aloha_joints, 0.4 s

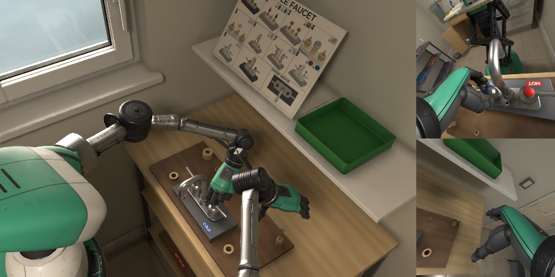R joints 101 17 -87 84 -117 82 -112, 567 26 329, 0 0 -100, 100 0 0, 96, tips 15 -12 123, 21 106 124, 4 106 125, -13 107 122, -28 104 102. L joints 87 40 -99 61 120 -97 -112, 479 256 140, -6 14 -99, 71 70 5, 25, tips 15 -25 125, 24 -68 125, 6 -63 121, -10 -40 66, -21 -39 60. Torso joints 303. Base. Camera 195 -479 1237, 22 65 -73, 95 -31 2
[1.522, 0.691, -1.719, 1.072, 2.088, -1.696, -1.960, 0.26, 0.015, -0.025, 0.125, 0.024, -0.068, 0.125, 0.006, -0.063, 0.121, -0.010, -0.040, 0.066, -0.021, -0.039, 0.060, 1.769, 0.299, -1.511, 1.470, -2.050, 1.428, -1.950, 1.00, 0.015, -0.012, 0.123, 0.021, 0.106, 0.124, 0.004, 0.106, 0.125, -0.013, 0.107, 0.122, -0.028, 0.104, 0.102, 0.303, 0.000, 0.000, 0.000]

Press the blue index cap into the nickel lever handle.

[1.517, 0.675, -1.722, 1.051, 2.080, -1.695, -1.960, 0.35, 0.015, -0.024, 0.125, 0.024, -0.070, 0.125, 0.006, -0.077, 0.130, -0.010, -0.040, 0.066, -0.021, -0.039, 0.060, 1.768, 0.291, -1.511, 1.454, -2.049, 1.425, -1.958, 1.00, 0.015, -0.012, 0.123, 0.021, 0.106, 0.124, 0.004, 0.106, 0.125, -0.013, 0.107, 0.122, -0.028, 0.104, 0.102, 0.302, 0.000, 0.000, 0.000]
